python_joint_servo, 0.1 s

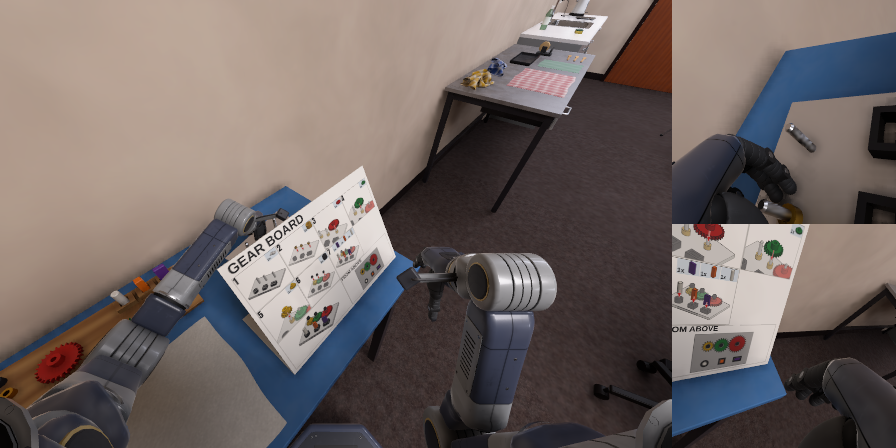R joints -9 18 6 135 -4 -116 0, 387 -182 1010, 0 0 -100, 100 0 0, 96, tips 15 -12 123, 21 106 124, 4 106 125, -13 107 122, -28 104 102. L joints 34 47 -59 70 19 -66 36, 636 234 869, 0 -1 -100, -98 -21 0, 35, tips 15 -22 125, 23 -71 125, 6 -73 125, -10 -41 62, -22 -40 56. Torso joints 614. Base. Head 0 46. Camera 114 1 1477, 70 0 -72, 0 -100 0
right.servo_j([-0.162, 0.306, 0.102, 2.359, -0.071, -2.016, 0.003])
right.gripper.move(0.096)
right.move_thumb(0.015, -0.012, 0.123)
right.move_index(0.021, 0.106, 0.124)
right.move_middle(0.004, 0.106, 0.125)
right.move_ring(-0.013, 0.107, 0.122)
right.move_little(-0.028, 0.104, 0.102)
left.servo_j([0.590, 0.828, -1.035, 1.230, 0.331, -1.159, 0.632])
left.gripper.move(0.035)
left.move_thumb(0.015, -0.022, 0.125)
left.move_index(0.023, -0.071, 0.125)
left.move_middle(0.006, -0.073, 0.125)
left.move_ring(-0.010, -0.041, 0.062)
left.move_little(-0.022, -0.040, 0.056)
torso.move(0.614)
base.move(0.000, 0.000, 0.000)
head.move(0.002, 0.799)

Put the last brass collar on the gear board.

left.move_thumb(0.015, -0.021, 0.124)
left.move_index(0.024, -0.072, 0.125)
left.move_middle(0.006, -0.071, 0.125)
left.move_ring(-0.010, -0.041, 0.065)
left.move_little(-0.022, -0.040, 0.058)
